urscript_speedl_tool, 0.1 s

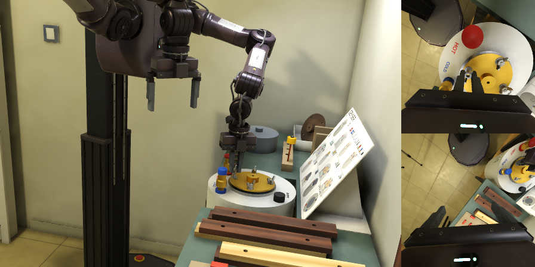R -54 272 1044, 0 100 -1, 88 1 48, 110. L 149 536 1271, 0 100 0, 98 0 19, 15. Base. Camera 1430, 2 31 95, 100 -6 0

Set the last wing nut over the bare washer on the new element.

speedl(in_tool([0.000, 0.000, 0.000, 0.00, 0.00, 0.00]), a=5) # right
rq_move(0) # right
speedl(in_tool([0.000, -0.003, 0.019, 0.00, 0.00, 0.00]), a=5) # left
rq_move(255) # left
set_base([0.000, 0.000, 0.00])
